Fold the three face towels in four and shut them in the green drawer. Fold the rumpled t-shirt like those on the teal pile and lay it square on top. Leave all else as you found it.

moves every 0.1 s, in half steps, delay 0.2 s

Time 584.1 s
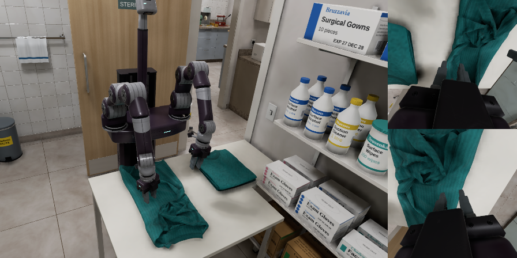C528 R479723480510599504439509421032e456603503 L527701521486599496415486450028e518590563

R520526502496486499500
R518524501498486500500
R516522501498486498500
R516520503498486498500
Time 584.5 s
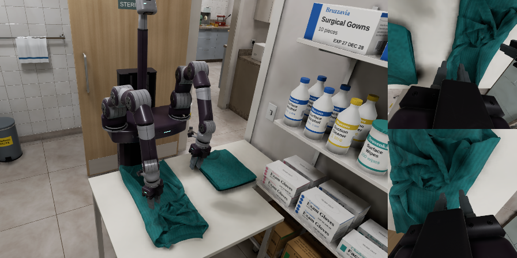C528 R484730480510599502450507413032e460610502 L527701521486599496415486450028e518590563

R512516502498490500500
R508512501498494500500
hold
hold
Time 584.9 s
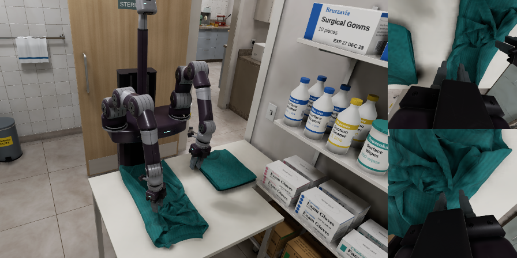C528 R488735480511599502459506409032e463615501 L527701521486599496415486450028e518590563

R500498502
hold
hold
R498502502
R498508502
